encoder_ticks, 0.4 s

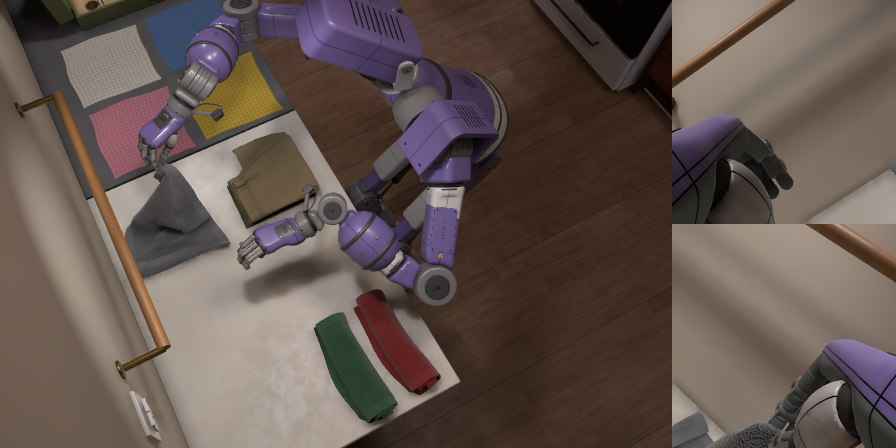R joints 109 44 -65 99 49 -61 41, 662 -128 1050, 35 11 -93, 90 24 36, 1, tips 14 38 125, 20 54 126, 4 52 128, -13 47 122. L joints 66 50 -40 134 5 -73 60, 557 163 983, 59 -4 -81, -81 1 -59, 40, tips 15 -20 125, 21 -74 125, 4 -75 125, -13 -75 122. Torso joints 377. Base. Camera 666 801 2415, -20 -39 -90, -89 46 0
3294,2551,1308,3180,2611,1354,2520,1,14,38,125,20,54,126,4,52,128,-13,47,122,2796,2612,1587,3572,2099,1214,2733,40,15,-20,125,21,-74,125,4,-75,125,-13,-75,122,377,0,0,2048

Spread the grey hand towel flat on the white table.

3325,2565,1336,3198,2634,1423,2481,0,20,81,100,19,29,113,5,34,117,-13,48,122,2797,2613,1588,3573,2100,1213,2733,40,15,-19,124,21,-74,125,4,-75,125,-13,-75,122,376,0,0,2048
